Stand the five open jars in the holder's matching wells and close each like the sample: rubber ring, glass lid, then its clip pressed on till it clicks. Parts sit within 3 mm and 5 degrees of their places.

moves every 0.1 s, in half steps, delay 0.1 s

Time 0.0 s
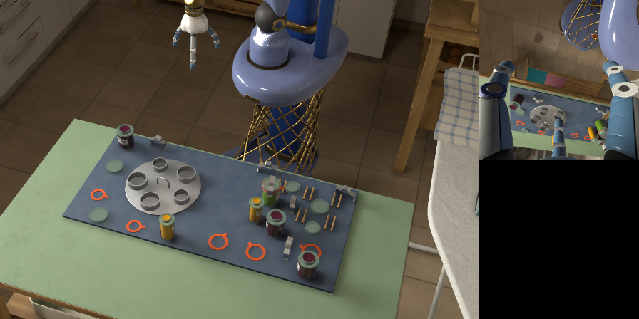C546 R474825687500600500584500446142t500418647i571541647m429541647e539730724

hold
B503502502
B509507507
B518514514
B526521521
B533526527
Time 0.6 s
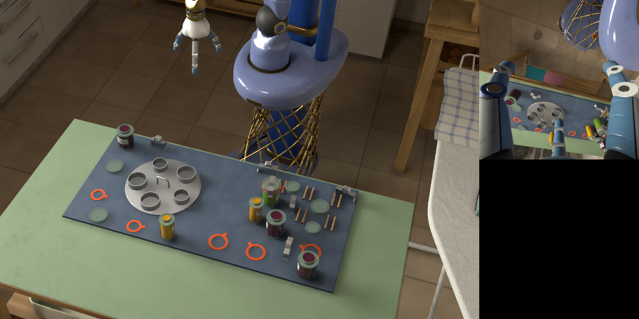C546 R476825679500600500586500448142t500418647i571541647m429541647e540730719

B538531532
B542534535
B544536536
B543535536
B541533534
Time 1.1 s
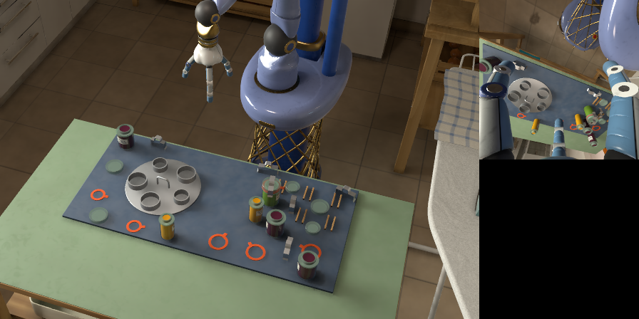C546 R489825639500600500592500461142t500418647i571541647m429541647e548730687

B537529530
B531525525
B523519519
B515512512
hold
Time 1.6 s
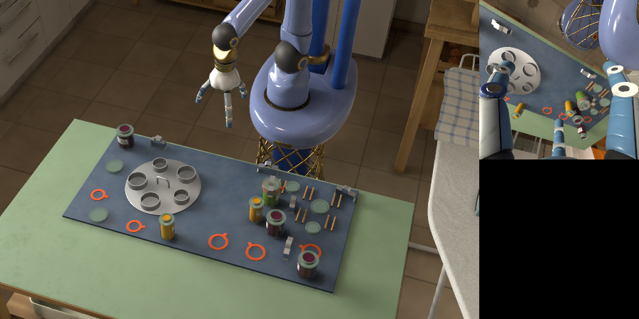C546 R501825616500600500595500468142t500418647i571541647m429541647e554730668

hold
hold
hold
hold
hold
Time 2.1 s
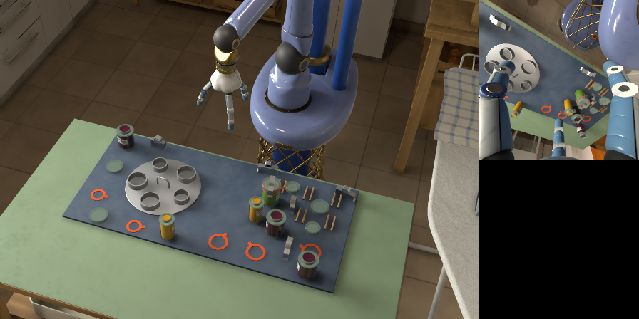C546 R501825616500600500595500468142t500418647i571541647m429541647e554730668

R503502495500506500500t500503500i497499500m503498500
R508504487500512500500t500509500i493496500m507496500
R518510467500518500500t500512500i490494500m510494500
R531514446500524500500t500510500i491494500m509495500
R542518423500528500500t500508500i491495500m509495500
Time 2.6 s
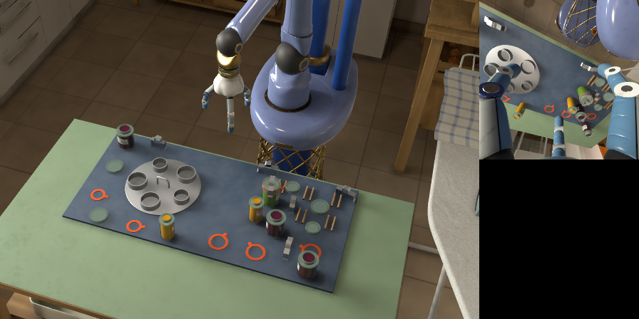C546 R504827609500600500590500456124t500430647i561535647m439535647e552730665

R551522412500528500500t500506500i491495500m509495500
R553526407497528499500t500505500i491495500m509495500
R553526407497526499500t500506500i491495500m509495500
R553526405497524499500t500507500i491495500m509495500
R555528404498522501500t500508500i491494500m509494500
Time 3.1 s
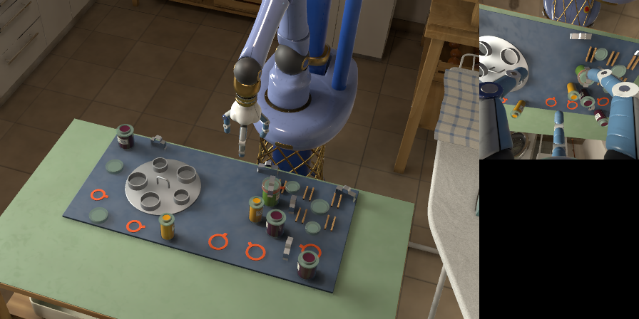C546 R516832587500600501578501437100t500439647i549528647m451528647e546732655

R553528405498522501500t500508500i490494500m510494500
R553528407497522499500t500508500i491495500m509495500
R553528407497522499500t500508500i496498500m504498500
R553528407497522499500t500508500i496498500m504498500
R553528405498520501500i499499500m501499500
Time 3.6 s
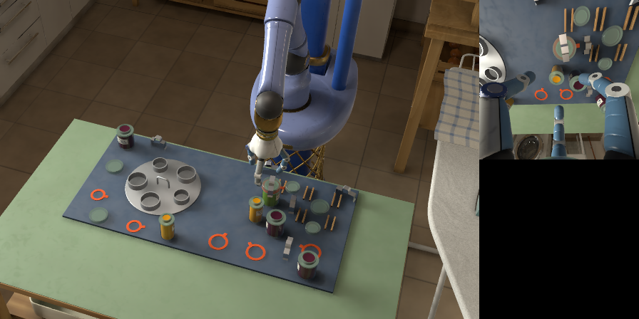C546 R532841559500600501561501421074t500452647i538522647m462522647e540740630

R551528405498522501500t500505499i490494498m510494498
R551528405497522499500t500502500i499499500m501499500
R553530405497522499500t500504499i496498499m504498499
R553530407498524501500t500503500i503502500m497502500
R551530405498524501500t500502500
